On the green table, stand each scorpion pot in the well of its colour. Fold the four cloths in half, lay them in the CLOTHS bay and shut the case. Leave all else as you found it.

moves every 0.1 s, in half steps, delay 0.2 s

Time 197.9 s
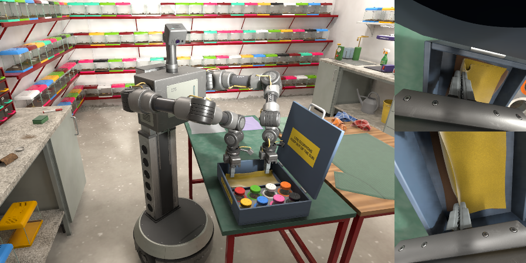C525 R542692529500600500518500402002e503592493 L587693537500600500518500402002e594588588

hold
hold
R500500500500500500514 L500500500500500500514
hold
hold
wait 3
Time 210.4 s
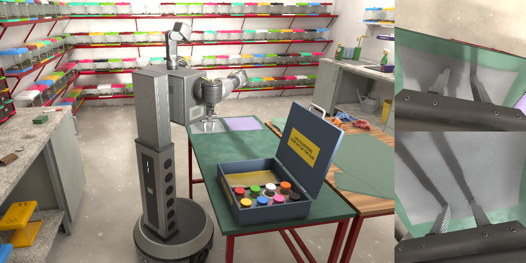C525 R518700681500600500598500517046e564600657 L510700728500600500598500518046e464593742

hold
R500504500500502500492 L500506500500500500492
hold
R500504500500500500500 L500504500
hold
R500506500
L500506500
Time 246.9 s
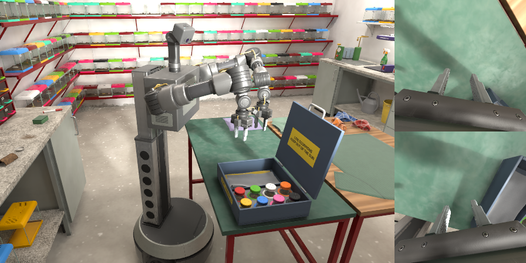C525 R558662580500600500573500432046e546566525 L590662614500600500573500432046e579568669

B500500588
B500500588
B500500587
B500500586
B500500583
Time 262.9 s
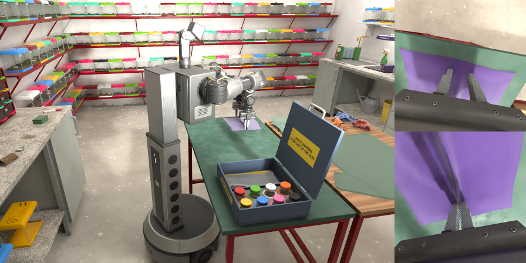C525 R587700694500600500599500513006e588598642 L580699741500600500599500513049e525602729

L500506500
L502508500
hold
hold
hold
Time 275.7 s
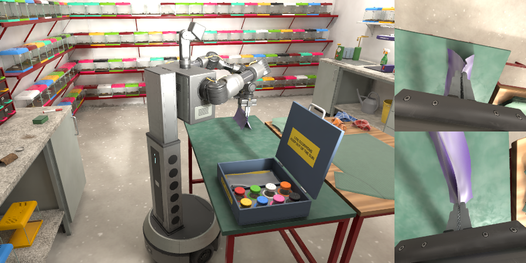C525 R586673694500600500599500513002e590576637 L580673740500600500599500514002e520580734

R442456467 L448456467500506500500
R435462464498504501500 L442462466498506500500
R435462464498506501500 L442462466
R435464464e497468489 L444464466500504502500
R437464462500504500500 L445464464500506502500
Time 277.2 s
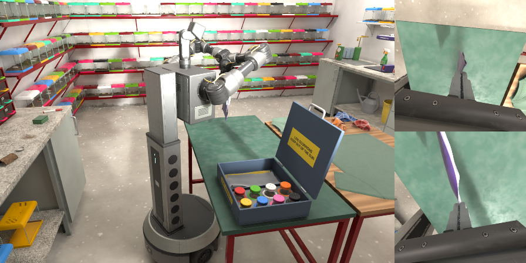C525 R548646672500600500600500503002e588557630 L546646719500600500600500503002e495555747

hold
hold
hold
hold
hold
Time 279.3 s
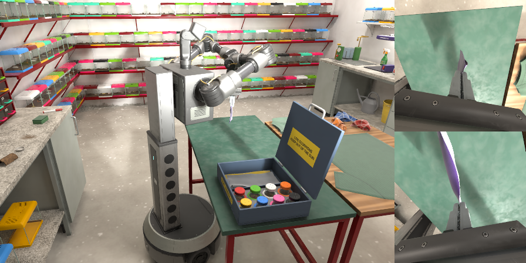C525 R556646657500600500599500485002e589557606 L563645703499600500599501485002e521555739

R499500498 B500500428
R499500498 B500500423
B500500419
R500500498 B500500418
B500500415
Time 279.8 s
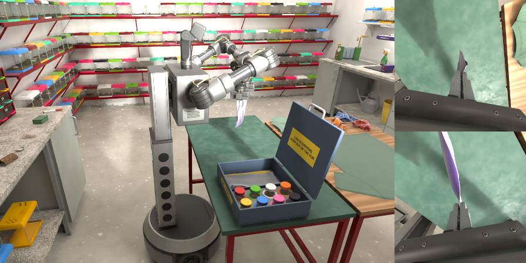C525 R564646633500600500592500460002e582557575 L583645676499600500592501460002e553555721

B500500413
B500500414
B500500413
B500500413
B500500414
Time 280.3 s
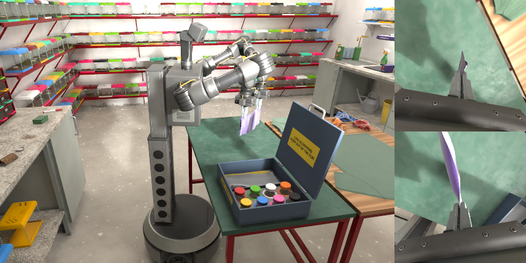C525 R566646604500600500575500434002e565557543 L596645639499600500575501434002e581555690

B500500417
B500500419
B500500423
B500500427
B500500432
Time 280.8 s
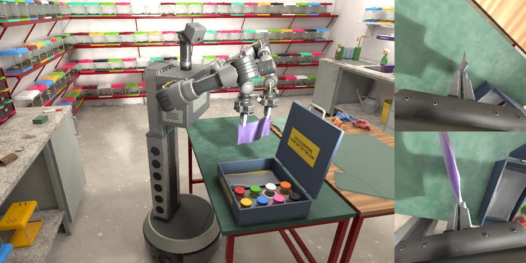C525 R558646575500600500551500414002e539557518 L598645599500600501552501414002e599555654

B500500437
B500500442
B500500449
B500500454
B500500461
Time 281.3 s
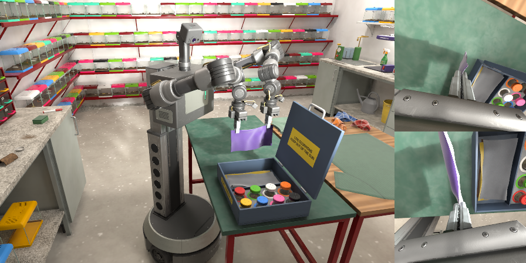C525 R547646556500600500530500405002e516557505 L591645570500600501530501405002e605555624

L501500502 B500500469
R501500502 B500500476
B500500485
L501500504 B500500492
hold
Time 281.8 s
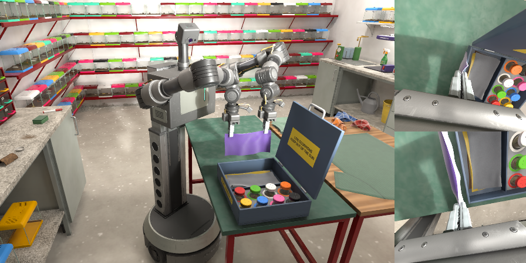C525 R539646548500600500518500402002e504557501 L585645556500600501519501402002e605555610

hold
hold
hold
hold
hold
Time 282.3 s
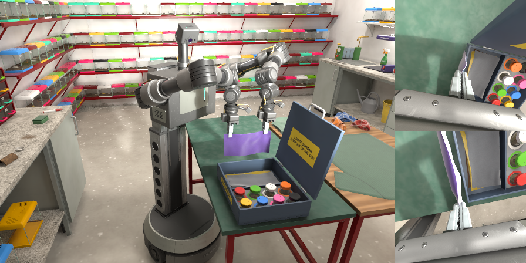C525 R539646547500600500518500402002e504557501 L585645556500600501518501402002e605555610

hold
hold
hold
hold
hold
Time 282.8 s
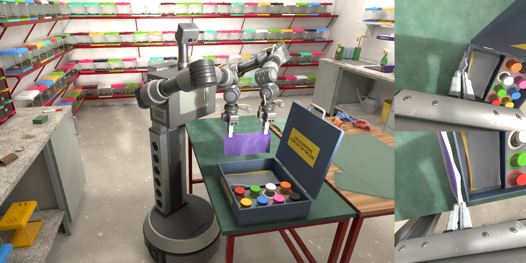C525 R539646547500600500518500402002e504557501 L585645556500600501518501402002e605555610

hold
R501500494 L499500494
R502500484 L502500484
R503500472e484488490 L505500472
R504500460e478478490 L506500460
R506500450e475482484 L506500450
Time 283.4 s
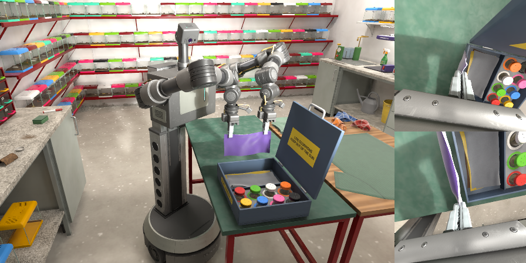C525 R539646545500600500518500402002e503556499 L585645554500600501518501402002e604555608

R508500442e475496475 L506500442
R511500437e476502474 L509500438
R510500434 L510502434
R510500434 L512502435
R510500434 L510500434498500500500
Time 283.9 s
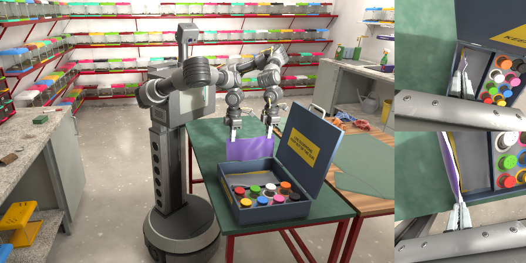C525 R541646532500600500518500402002e496555494 L587646541500600501518501402002e598557596

R510500434 L510500434
R510500434 L510500432
R510500434 L510502434
R509504436 L510504434
R510514443 L508514442
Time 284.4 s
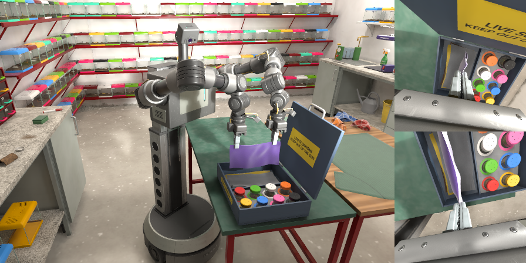C525 R544646515499600500518500402002e491556489 L589646524499600501518501402002e588560583

R507524452 L505524452
R506534468e498518489 L506536468
R504540484e504520493 L504540483
R503538497 L503540497
R501534504 L499534504
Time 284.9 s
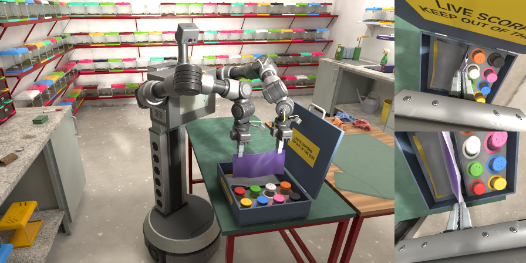C525 R546651503500600500518500402002e491561486 L591652512500600501518501402002e580568573

R498530508 L498530508
R498528510e504528491 L498528510
R497526512 L497526512
R496524516 L498522516
R498522518 L498520518
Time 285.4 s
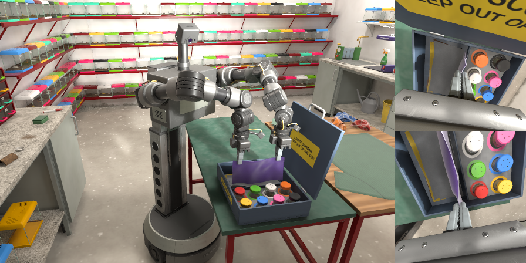C525 R546660505500600500518500402002e493567484 L591660513500600500518500402002e583573573

R497520522 L495520519
R497520522 L495522519
R495520519 L495522519
R495522519 L497520522
R495520519 L497520522
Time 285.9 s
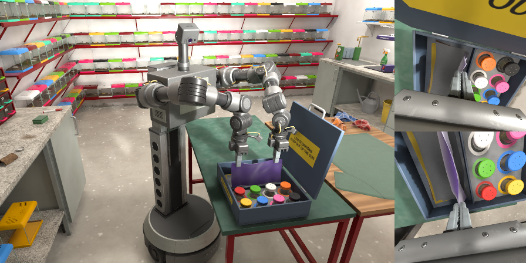C525 R545665509500600500518500402002e495571485 L590665517500600500518500402002e588574577

R497520520 L497520520
R497520520 L495520519
R495520519 L495520519
R495520519 L495520521
R495520519 L497520520
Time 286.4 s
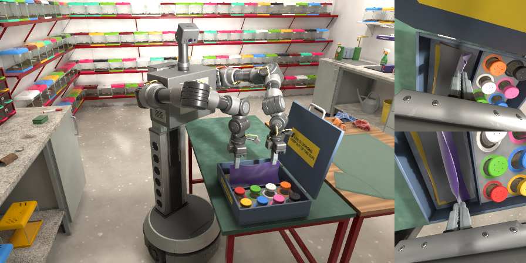C525 R544671514500600500518500402002e497575485 L589671522500600500518500402002e592576580

R497520520 L497520520
R495520519 L497520520
R496520517 L496518517
R496520517 L496518517
R496518517e507508504 L496518517
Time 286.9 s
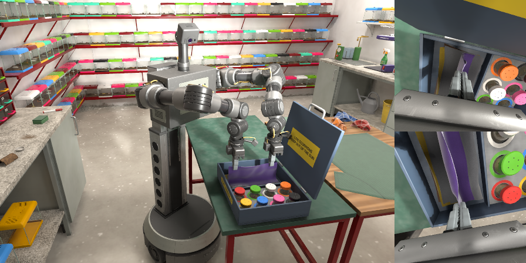C525 R543676519500600500518500402002e500579486 L588676527500600500518500402002e596579583

R498516516e509506506 L498518518
R498516516e509508506 L498518516
R498518516 L496518516
R496518516 L496518516
R496518516 L496516516
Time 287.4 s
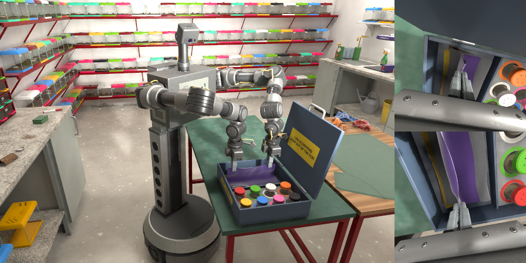C525 R542680523500600500518500402002e502581488 L588680531500600500518500402002e598581585

R496518516 L498516516
R497516514 L497518514
R497516512 L497516512
R498516510 L498516510
R498516508 L498514508
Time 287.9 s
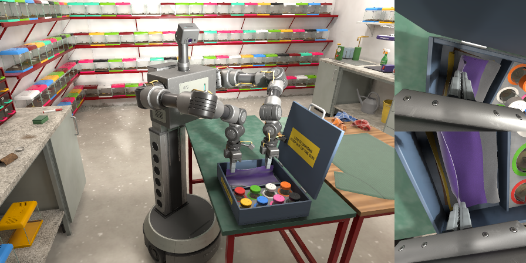C525 R542684527500600500518500402002e504585489 L587685535500600500518500402002e600584586

R498514508 L498514508
R498512508 L498512508
hold
hold
R500500500 L500500500
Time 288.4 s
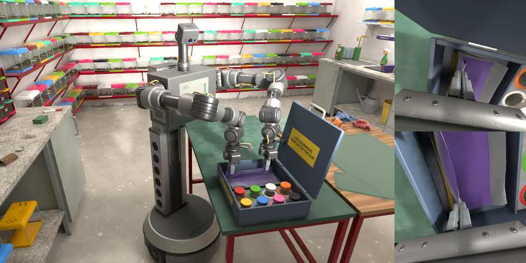C525 R541688529500600500518500402002e506588490 L586688537500600500518500402002e601586587

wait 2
R501498506 L501498504
R500496510500498498500 L500496508
R497494514 L497494512
R497494514 L497494514
R497494512 L497494512
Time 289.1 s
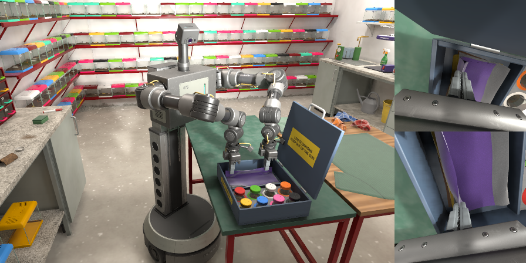C525 R541688530500600500519500402002e506588491 L587688538500600500518500402002e602585588

R498494510 L497494512
R498492510 L498492510
R498492510 L498492508
L499494506
hold
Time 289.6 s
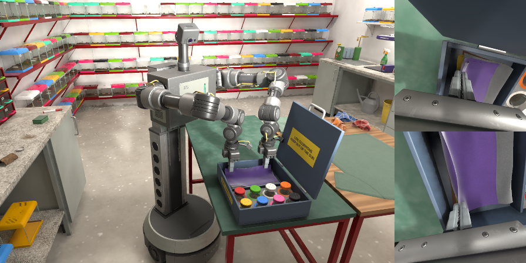C525 R540686533501600500519500402002e507587492 L586686541500600500518500402002e603584590

hold
hold
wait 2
R500498500500500500512 L500500500500500500512
hold
hold
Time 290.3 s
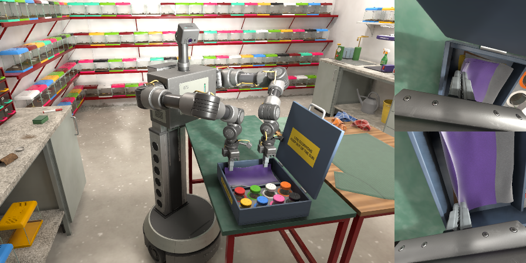C525 R540686533501600500519500402002e507586492 L586686542500600500518500402002e603583590

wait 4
R500500502
L500498502
R499500504 L499498504
R499500504 L499500504
R499500506 L499500504
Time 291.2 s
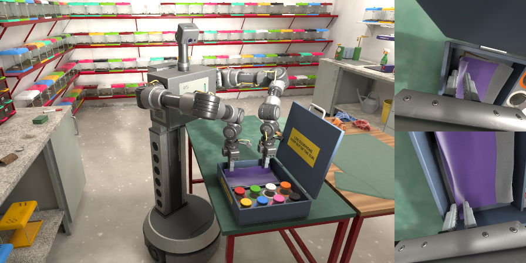C525 R540686533500600500519500402014e507586492 L586686542500600500518500402014e603583591

L499500504
R499500504
L500500502
R500496502 L500494502
R500488502 L500488502
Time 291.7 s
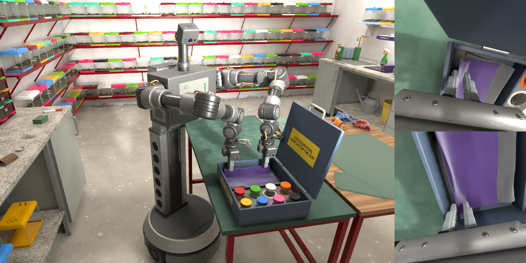C525 R540686534500600500519500402014e507587492 L586686542500600500518500402014e604583591

R500478500 L500480500
R500470500 L500472500
R500460500e494460501 L500460500
R498450500 L500448500
R499438496 L499438498
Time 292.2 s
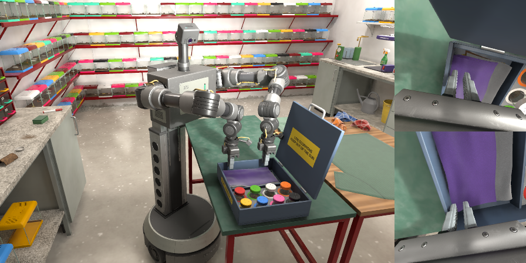C525 R540681534501600500519500402014e506582492 L586681543500600500518500402014e604579592

R500430492 L499430494
R501430488 L500428490
R503432488500500500532 L501432488500500500532
R502440490 L503440488
R503448488 L503448488
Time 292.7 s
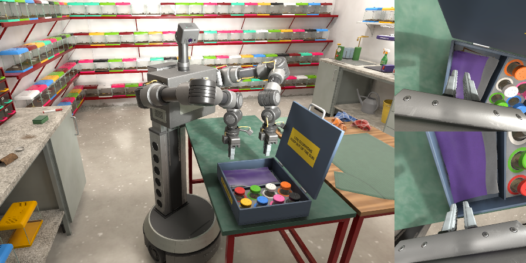C525 R540665533501600500519500402014e502569491 L586665541500600500518500402014e602568595

R502462490 L500462490
R502474490 L500474490
R502486492 L502488492
hold
R500500500 L500500500
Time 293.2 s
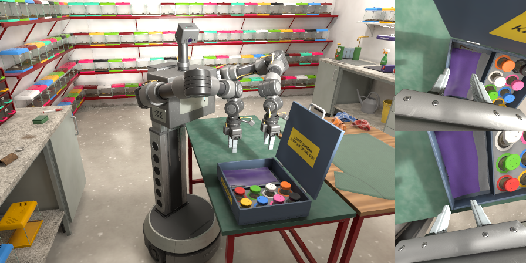C525 R541655530501600500519500402046e499563491 L586655538500600500518500402046e600563595

hold
hold
R501496496498498500500 L500498508500498500500
R504490493497494497497 L500500518
R509480488496490493500 L500500535500496500500
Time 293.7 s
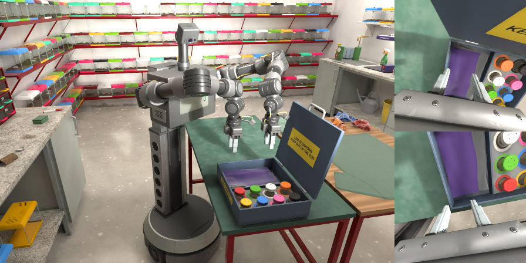C525 R541654530501600500519500402046e499563491 L586655539500600500518500402046e600563595

R514472485494484490500e485472503 L498500549500494500500
R520462478493480488500e481464504 L499498564500492500500
R523454473489476485500 L498498576500492500500
R526448469488474483500 L497498580500490500500
R528446468488472483496 L499500574500490500500
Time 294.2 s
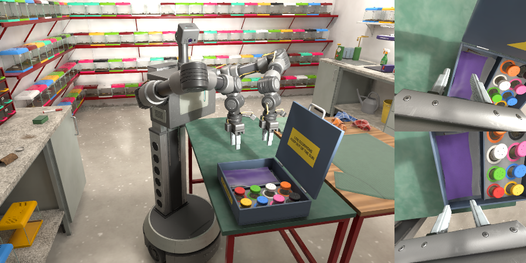C525 R545647525510599495533492406043e494556491 L586654552500600500524500403046e606562605

R531446466488470483500 L499500564500492500500e519490550
R535446467488470483500 L502500552500494500500
R536448472488470483500 L501502546502494500500
R539448474488470481496 L504502544502494500500
R543448477488470481500 L508502545500492500500
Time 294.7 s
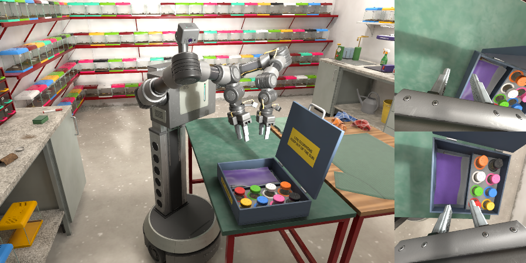C525 R553633517527596489553476418039e487549490 L586655567500600499530499405046e611560617

R546450480486472482500 L510502544500492500500
R547452485488472483500 L510504544500492500500
R550454487488472483497e487486501 L512506544500492500500
R555454486488472483500 L514508545500490500500
R558456489488472483500 L514508543502490500500
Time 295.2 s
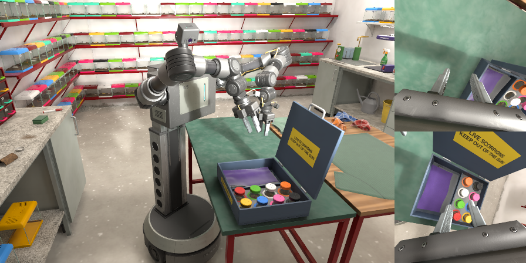C525 R564621512544589488566459437032e483545490 L588655578500600499537499407046e615561628

R561458494488472481500 L517508541502490500500
R563460497488472481497 L517506539500490500500
R564460497490474483500 L515504530500492500500
R566460499490474483500 L511504523500494500500
R566460499488472483500 L508504516
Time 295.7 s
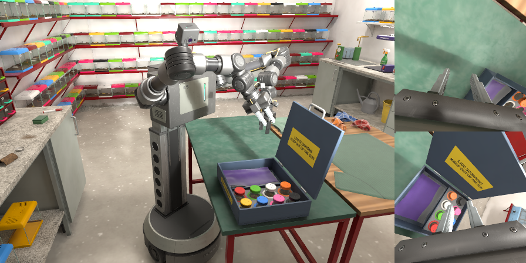C525 R580610511559580492572443459029e484545490 L592657588500600499544499410046e618564638

R566462499488472483496 L506504516500496500500
R566460499488472483500e514504510 L506504516500496500500
R565460501490472481500e517506508 L508504516500496500500
R565460503490474481500 L508502516500496500500
R565460501490474483497 L508502516500496500500
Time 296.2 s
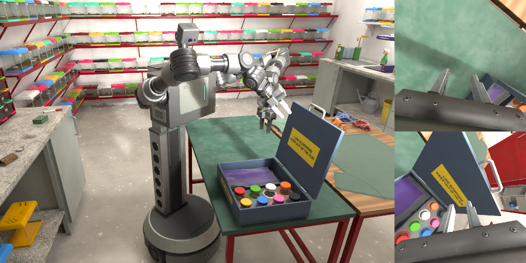C525 R597601511571571501570430483025e488547492 L594658592500600499547499412046e619565643

R562462500488474483500 L507504514500496500500
R559464502490474483500 L507504514500496500500
R551468502491478486500 L507502512500496500500
R541474502493482488500 L506500510
R529480499494488490500 L504500507500498500500
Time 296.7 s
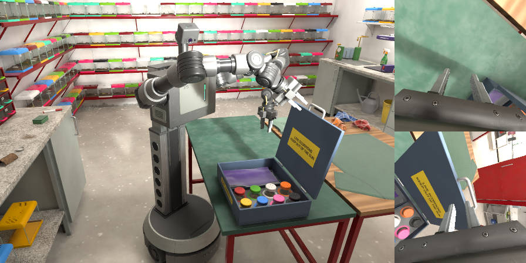C525 R612591511578561511561421504022e495550495 L596659596500600499550499414046e619567647

R519486498496492493500 L501500506
R508492500
R502498500
L500500500
hold
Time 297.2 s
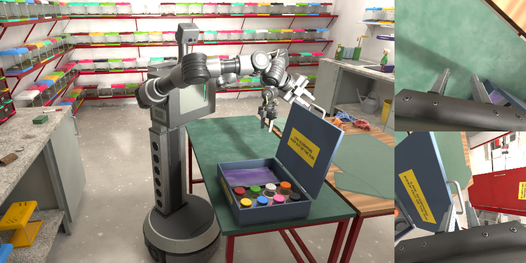C525 R616589511580558515557418511022e497551497 L597659597500600499551499414046e619567649

hold
hold
hold
R499500498
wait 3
R506504501
R512508503
R521516505500498500500
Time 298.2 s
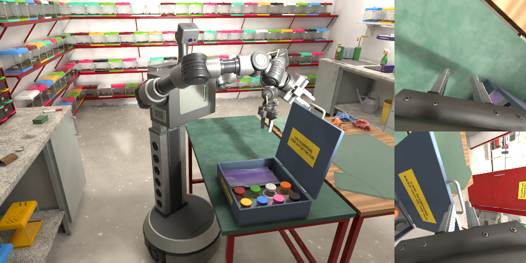C525 R616589511581557515556418510022e497552497 L597659597500600499551499414046e619567649

R527520507
R529520507
R525516506
R521514505
R518512502
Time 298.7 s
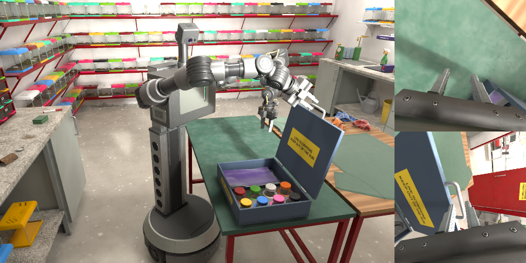C525 R622593512580558515557418511022e503556500 L597659597500600499551499414046e619567649

R516512502
R514512501
R514512503
R514510503
hold
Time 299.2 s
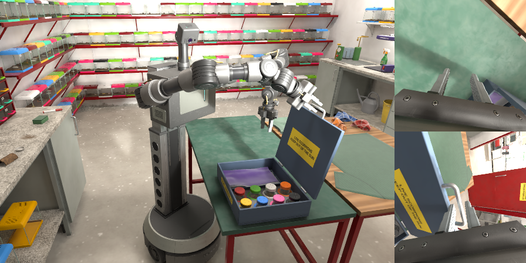C525 R627596513580558515556418511022e507559503 L597659597500600499551499414046e619567649

hold
hold
hold
hold
R500500500500500500495
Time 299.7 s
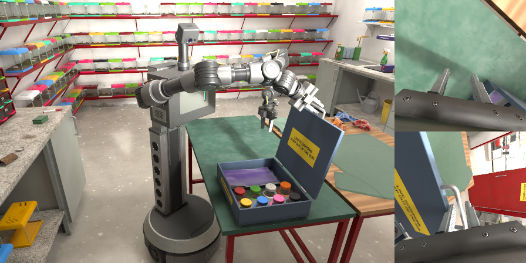C525 R628597513580557515556418511022e508560504 L597659597500600499551499414046e619567649

hold
R500500500500500500495
R500500500500500500495
hold
R500500500500500500496
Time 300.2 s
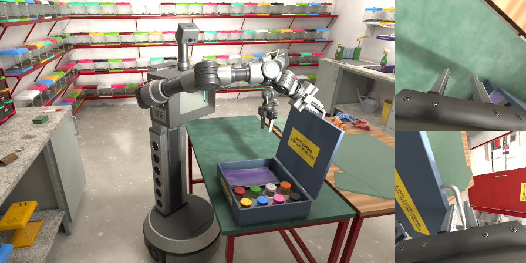C525 R628597513580557515556418511012e508560504 L597659597500600499551499414046e619567649

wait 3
R500500502500500500497
hold
hold
R492500500
R484498498
R470496495
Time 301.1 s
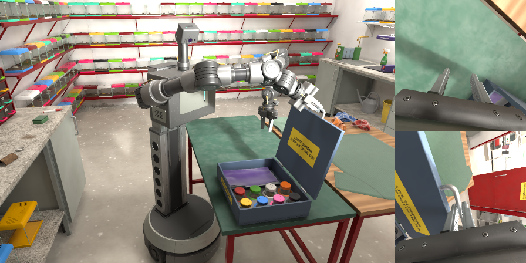C525 R628597513581557515556418510010e508559504 L597659597500600499551499414046e619567649

R459494492
R447494491e453474464
R441496490 Le497492497
R437498489
R437500489
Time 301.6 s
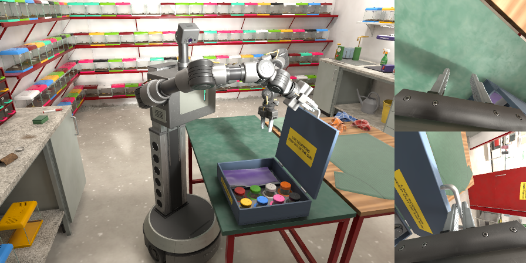C525 R619596512581557515556418510010e498555496 L597659597500600499551499414046e619567649

R437502489
R437504489
R437508489
R437510489
R437512489
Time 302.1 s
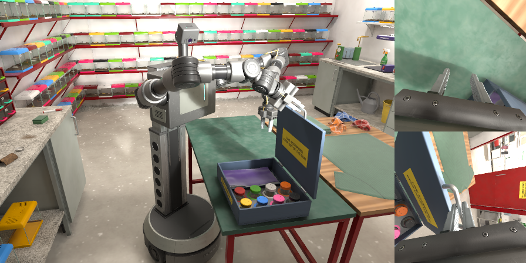C525 R604595509581557515556418510010e484553485 L597659597500600499551499414046e619566649

R437514489
R439516487
R441518488e450498478
R441520488
R445520489
